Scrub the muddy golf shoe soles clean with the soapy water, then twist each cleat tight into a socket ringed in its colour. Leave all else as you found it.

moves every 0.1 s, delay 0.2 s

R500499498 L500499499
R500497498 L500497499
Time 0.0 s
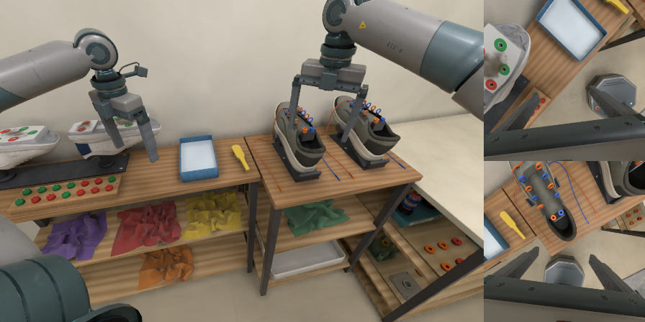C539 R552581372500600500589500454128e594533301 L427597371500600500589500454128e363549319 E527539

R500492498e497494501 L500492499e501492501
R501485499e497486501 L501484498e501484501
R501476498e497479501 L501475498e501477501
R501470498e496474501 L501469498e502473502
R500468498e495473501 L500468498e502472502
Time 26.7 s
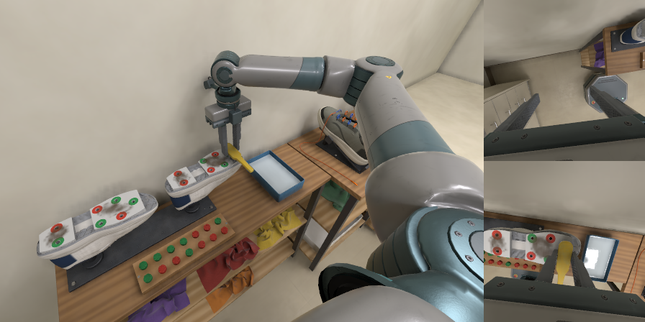C543 R492622384500600500582500558034e576556368 L339595233500600500583500555128e353548151 E467544

hold
hold
hold
hold
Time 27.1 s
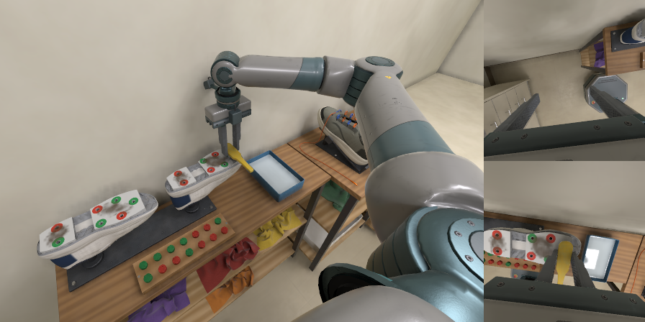C543 R492622384500600500582500558033e576556369 L339595233500600500583500555128e353548151 E467544

R489502497
R476503493
R462503483
R457503474
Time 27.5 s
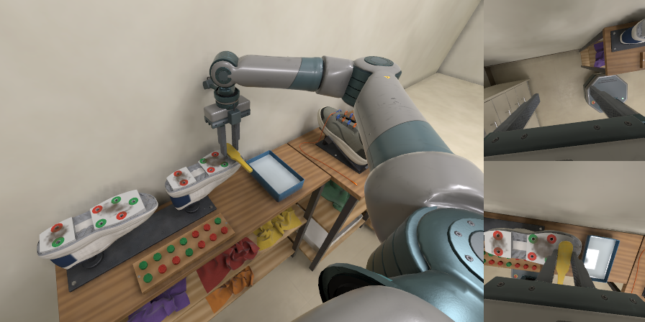C543 R489621383500600500582500558033e573556369 L339595233500600500583500555128e353548151 E467544

R461503468
R472503469e472501504
R495503481e493500501
R517503496e514500497
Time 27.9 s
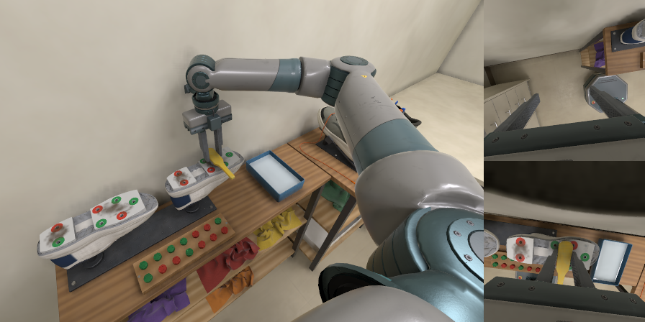C543 R476621375500600500582500558033e561556371 L339595233500600500583500555128e354548151 E467544

R536503513e532502496
R546503525e539501493
R543503531
R532503530
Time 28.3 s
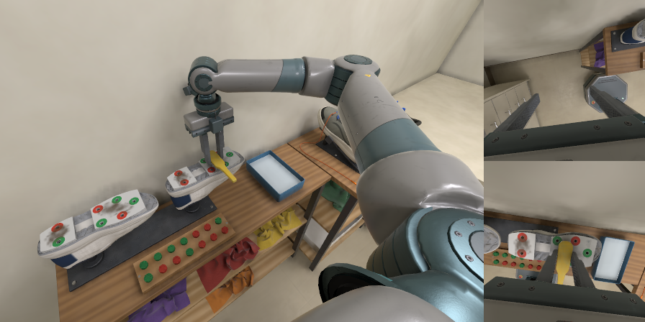C543 R484621377500600500582500558033e569556370 L339595233500600500583500555128e354548152 E467544

R510503518
R487503503
R469503486
R459503474
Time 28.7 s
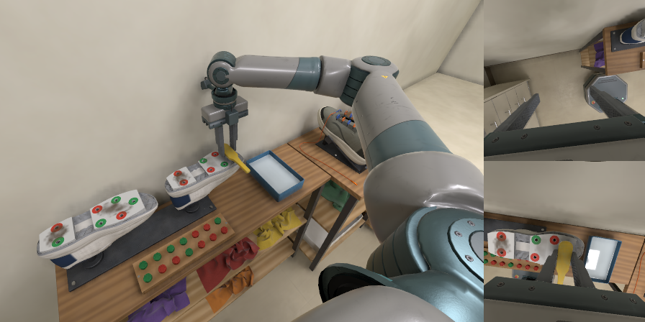C543 R488621383500600500582500557033e572556369 L339595233500600500583500555128e353548151 E467544

R463503468
R470501468
R475494471e472496502
R475488474e472491502
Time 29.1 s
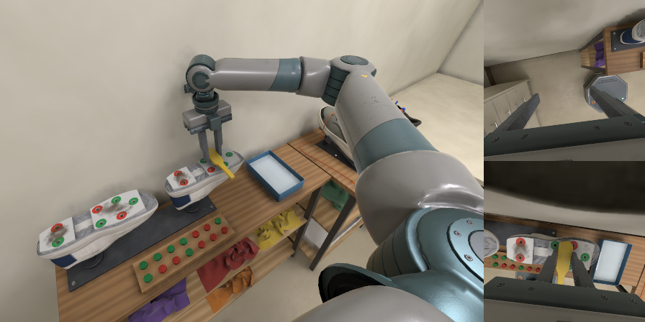C543 R476621375500600500582500558033e561556371 L339595233500600500583500555128e354548151 E467544

R469487473
R464492470
R468504473
R476513481
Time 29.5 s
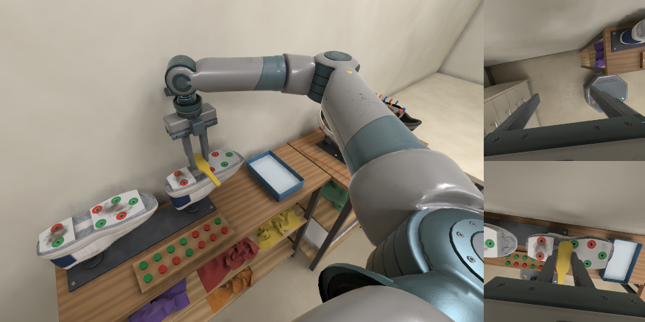C543 R466618365500600500582500558033e550554372 L339595233500600500583500555128e353548151 E467544

R479513488
R478507491
R478502486
R483502482
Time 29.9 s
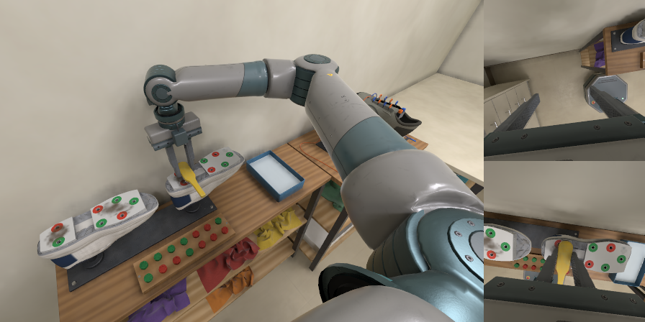C543 R458621360500600500582500558034e544556372 L339595233500600500583500555128e354548151 E467544

R498502486
R514502496
R523502509
R522502517e520500502
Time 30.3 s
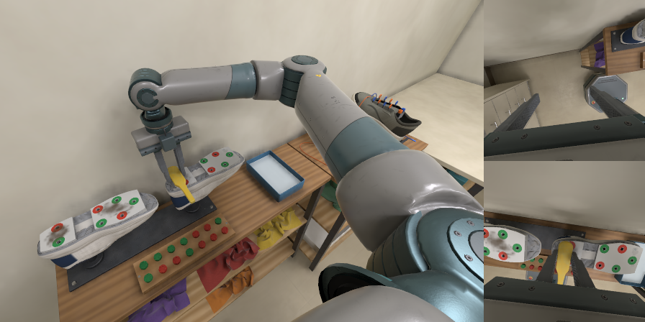C543 R454622356500600500582500558034e538556371 L339596233500600500583500555128e354548151 E467544

R506502513e504500501
R490503504e487500499
R481503491e478501498
R483502484
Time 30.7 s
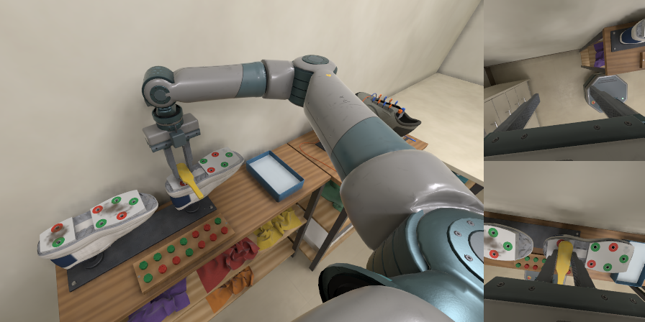C543 R456622360500600500582500558033e540556372 L339595233500600500583500555128e353548151 E467544

R499502486
R515502496
R524502508
R522502517
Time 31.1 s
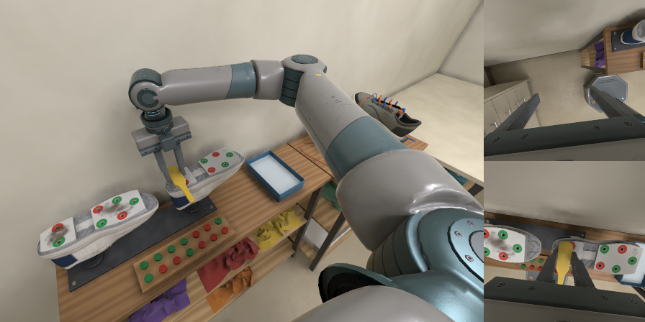C543 R454622356500600500582500558033e538556371 L339596233500600500583500555128e354548151 E467544

R506502513
R490502504
R482503491
R480501482
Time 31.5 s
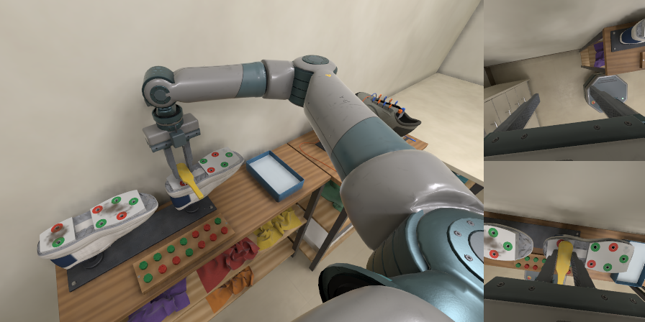C543 R456622360500600500582500557033e541556372 L339595233500600500583500555128e353548151 E467544

R480494478
R477487476e471491495 Le499500502
R469486473
R460490468
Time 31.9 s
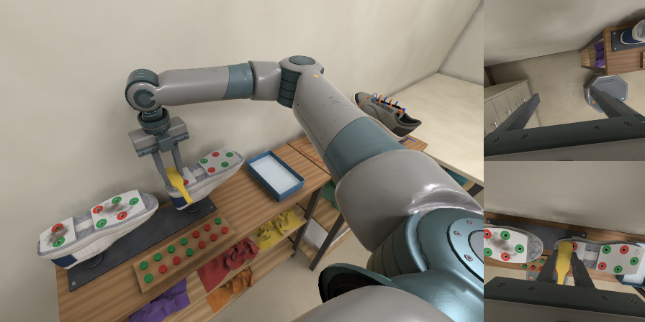C543 R449620353500600500582500558033e533555370 L339595233500600500583500555128e354548151 E467544

R454496464
R454500464
R464508471
R476514480
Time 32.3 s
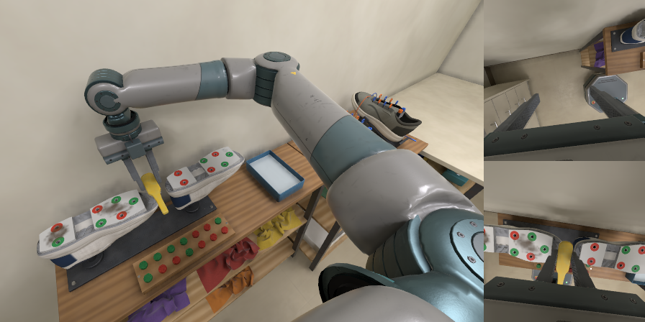C543 R435618342501600500582500558033e516553366 L339595233500600500583500555128e354548151 E467544

R489513490
hold
hold
hold
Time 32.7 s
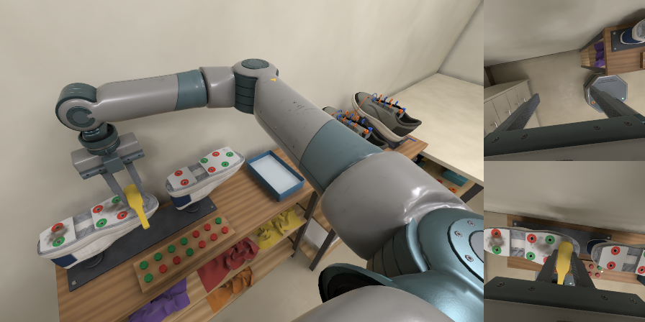C543 R428621338500600500582500558034e510556364 L339595233500600500583500555128e354548151 E467544

hold
R489503495
R476503491e475500488
R463503481e460500481
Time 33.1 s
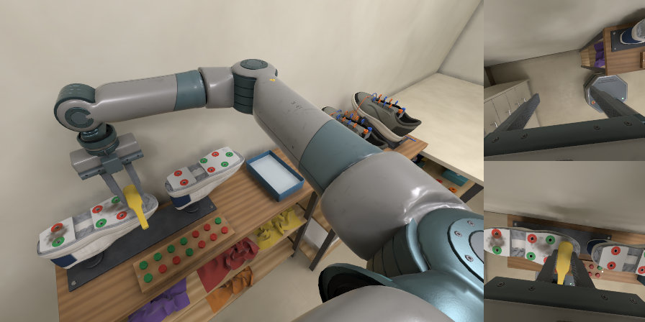C543 R427621337500600500582500558033e508556364 L339595233500600500583500555128e354548152 E467544

R458503473e457501477
R462503468e460502477
R473503470
R496503482
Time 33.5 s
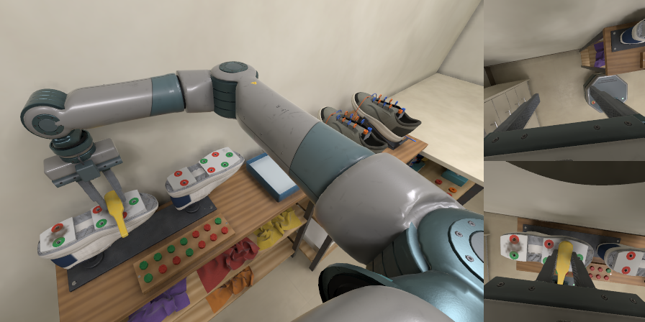C543 R414621330500600500582500557033e495555357 L339595233500600500583500555128e354548152 E467544

R517503497
R536503514
R545503526
R543503532
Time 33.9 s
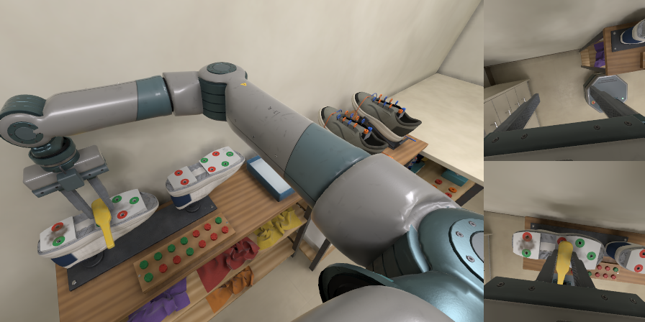C543 R416621327500600500582500558034e496555358 L340595233500600500583500555128e354548152 E467544

R533503530
R510503518
R488503503
R469503486e465500483
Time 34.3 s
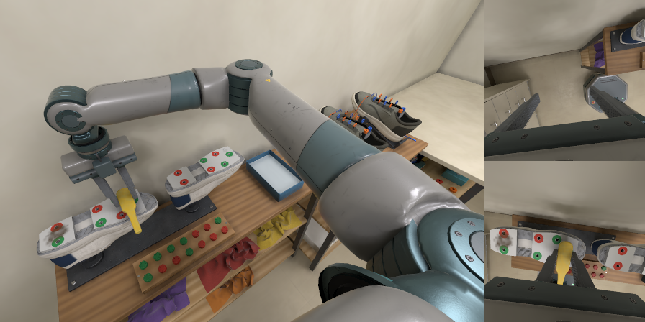C543 R426621336499600500582501558033e507555363 L339595233500600500583500555128e353548152 E467544

R460503474e456500477
R462503468e458499476
R470501468
R475495473
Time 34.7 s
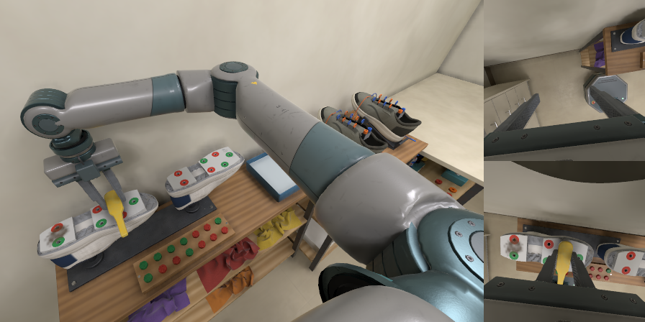C543 R416622331500600500582500557033e498555359 L339595233500600500583500555128e354548152 E467544

R475488477
R468487476
R462492473
R467504476
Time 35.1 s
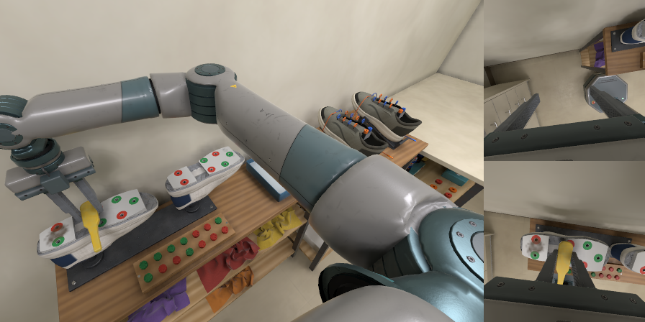C543 R405619321500600500582500558033e485553350 L339595233500600500583500555128e354548151 E467544

R474512483
R479512490
R478507492
R479503487
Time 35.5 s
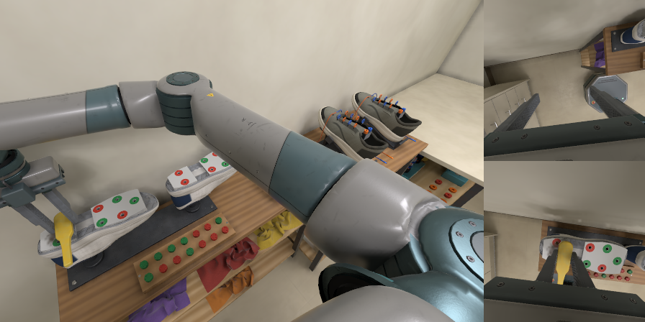C543 R394621315501600500582500558034e475555342 L340595233500600500583500555128e354548152 E467544

R483503481
R498503485
R513503495e506500507
R522503509
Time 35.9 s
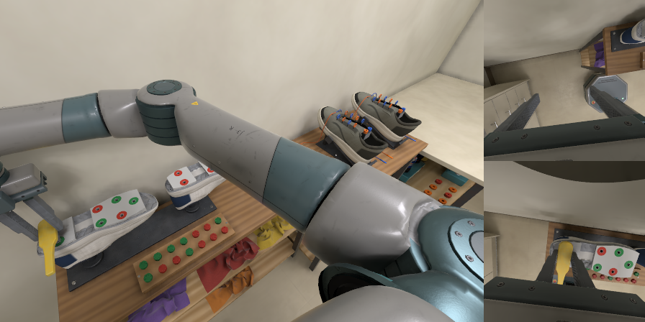C543 R388621310500600500582500558034e469555336 L339595233500600500583500555128e354548152 E467544

R522503517
R507503514
R491503505
R482503491
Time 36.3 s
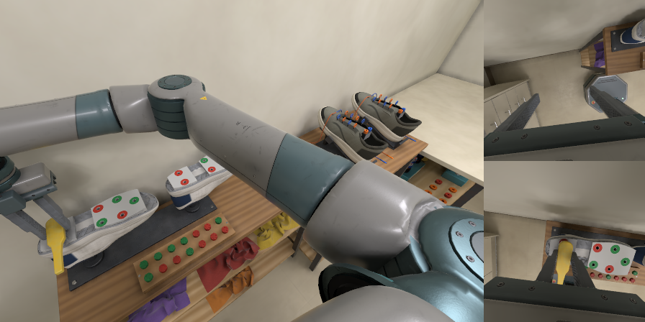C543 R393621313500600500582500558033e473555340 L340595233500600500583500555128e354548152 E467544

R483503483
R499503486
R515503496
R523503508
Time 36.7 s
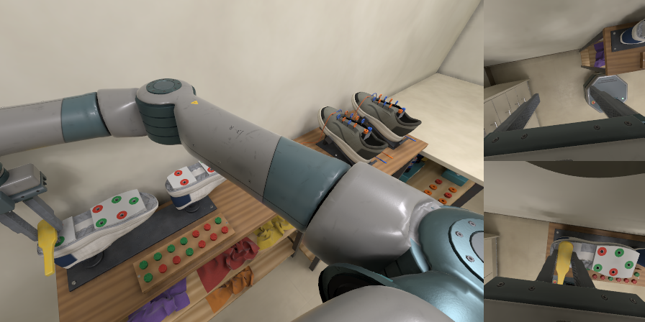C543 R388621311500600500582500558033e470555336 L339595233500600500583500555128e354548152 E467544

R521503517
R506503513
R491503504e491500490
R483503490
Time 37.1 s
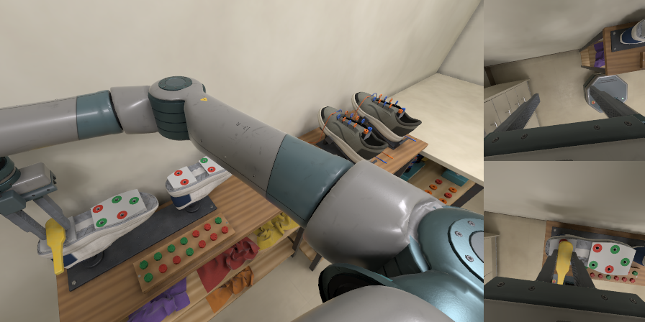C543 R393621314499600500582501558033e474555341 L339595233500600500583500555128e354548152 E467544

R482500483
R490488485
R499474493
R511461506
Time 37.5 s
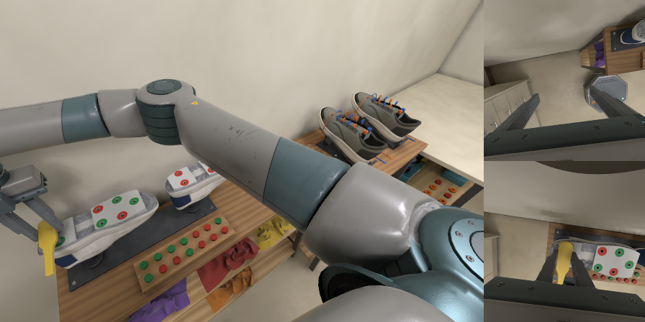C543 R387621310500600500582500558033e469555335 L339596233500600500583500555128e354548152 E467544

R523458517
R534464528e528481527
R542472535e536485533
R546479539e542487535
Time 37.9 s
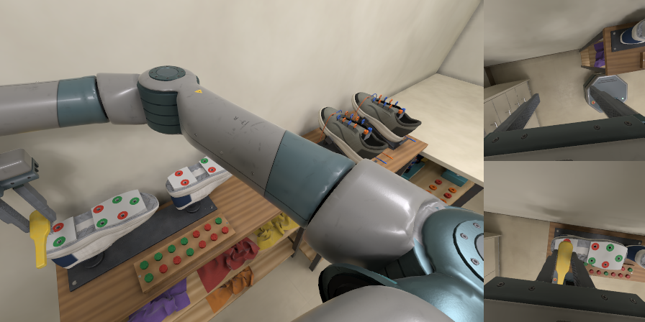C543 R392609314500600500582500558033e474548340 L340595233500600500583500555128e354548152 E467544

R548481540
R549481540
R549481540
R549481540
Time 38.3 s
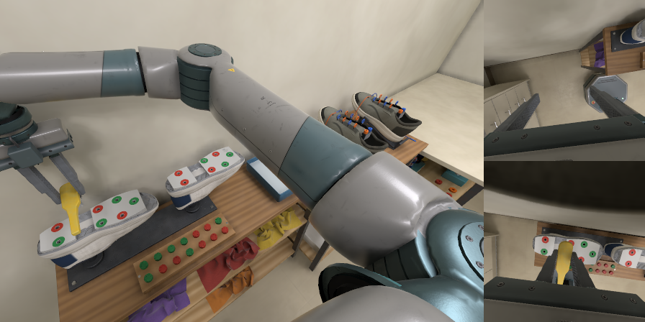C543 R408602328499600500582501558033e490544352 L340595233500600500583500555128e354548151 E467544

R549482541
R548482540
R547482539e543492518
R541484534e538492514
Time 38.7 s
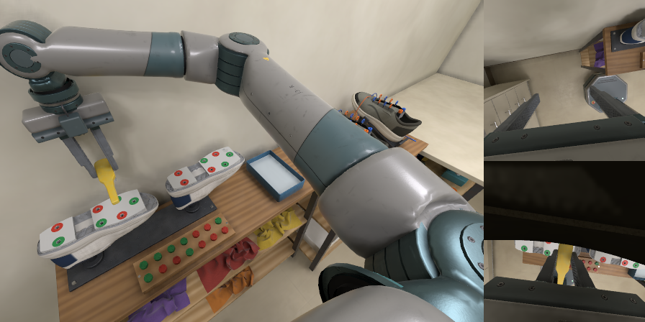C543 R422596340499600500582501558033e502542360 L339595233500600500583500555128e354548151 E467544

R532487527
R520492516
R510496507
hold
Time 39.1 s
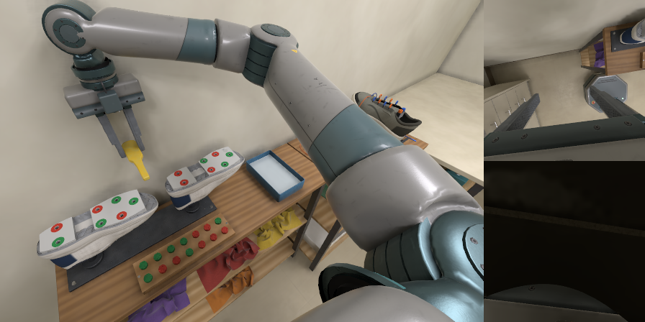C543 R435591352500600500582500558033e518540366 L339595233500600500583500555128e354548151 E467544

R502499500
hold
hold
hold
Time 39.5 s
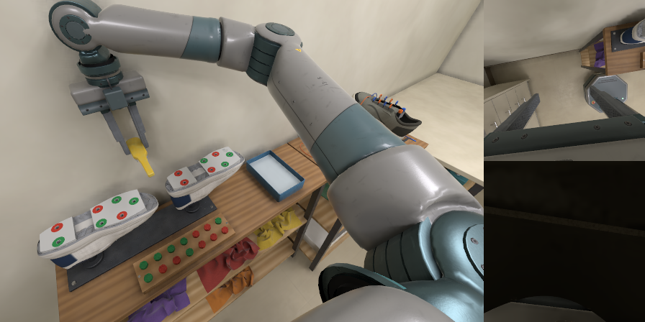C543 R436591352500600500582500558033e519540366 L339595233500600500583500555128e354548151 E467544

hold
R502499500
hold
hold
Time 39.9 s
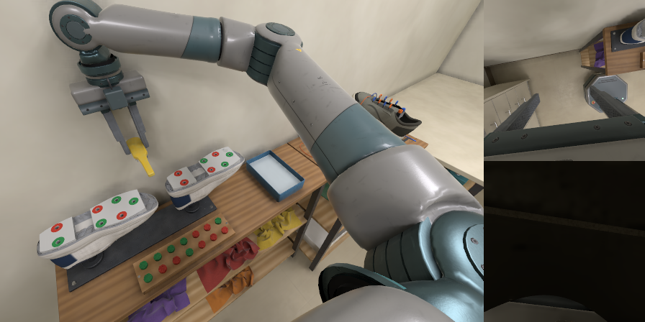C543 R436591352500600500582500558033e518540366 L339595233500600500583500555128e354548151 E467544

R518502509
R536505519
R554509530
R564510536500499500500
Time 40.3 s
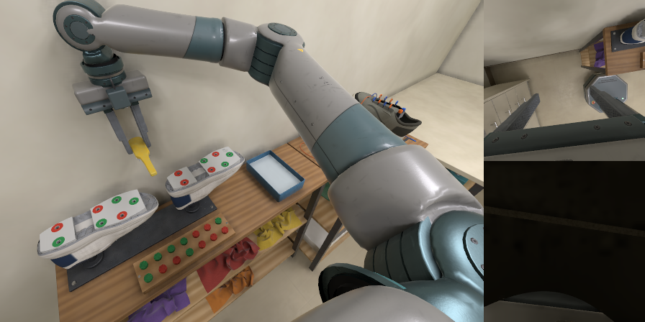C543 R440592355500600500582500558033e524541368 L339595233500600500583500555128e354548151 E467544

R569512539e566511510
R570512539e567510506
R570512539500499499500e568509502
R570512539
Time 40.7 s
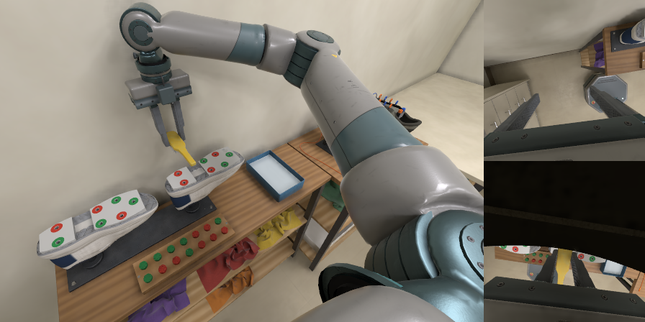C544 R462596367500600500581500558033e546545371 L339595233500600500583500555128e354548151 E467544

R570511540500499500500
R570512540500499500500
R571512540500499500500
R570512540
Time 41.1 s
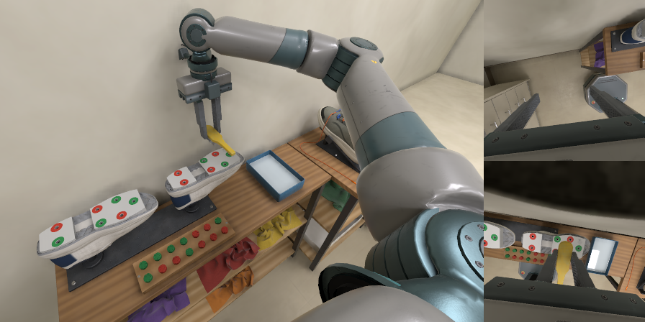C543 R485600381499600500580501559033e568548370 L339595233500600500583500555128e354548151 E467544

R570512539500499499500e552506485
R570512539
R570512540501499499500
R570512540501499500500
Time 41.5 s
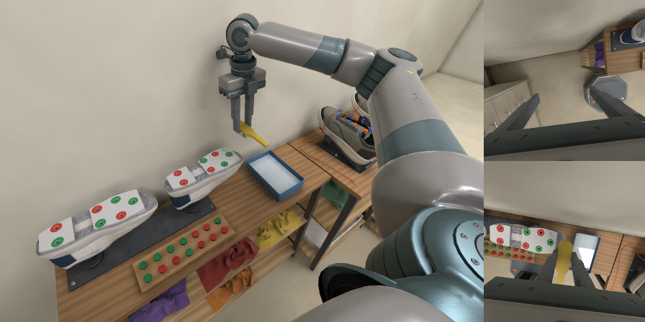C544 R505604393500600499580501560033e583551366 L339595233500600500583500555128e353548151 E467544

R570512539501499500500
R570512539501499500500
R568515539e526505486
R566520538501499499500e520503488
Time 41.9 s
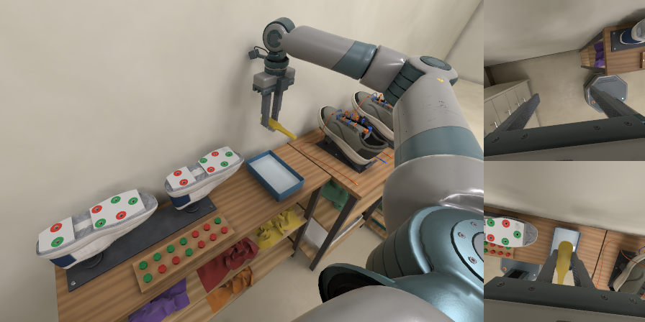C543 R531609408499600499579501561033e600554359 L339595233500600500583500555128e353548151 E467544

R559532534501498499500
R549546527
R534559518
R520567511
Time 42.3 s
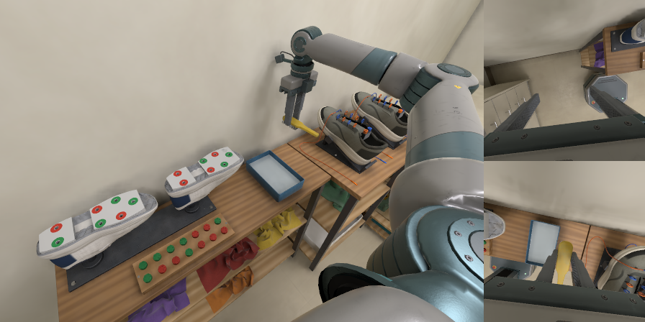C543 R552619420500600499578501563033e606557355 L339595233500600500583500555128e353548151 E467544

R509572505501499500500
R503573501
R501570499e490522505
R500565499
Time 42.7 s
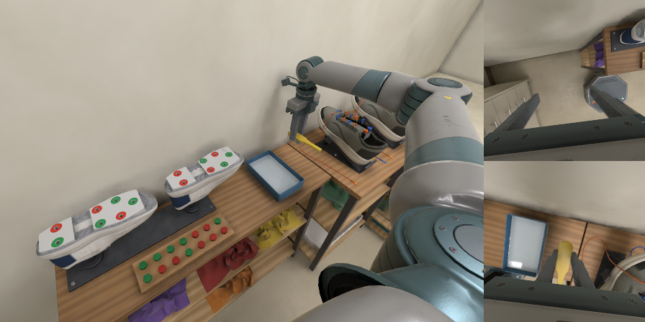C544 R557640423500600500577500563033e607562355 L339595233500600500583500555128e353548151 E467544

R501551499
R500536499
R501519499
hold
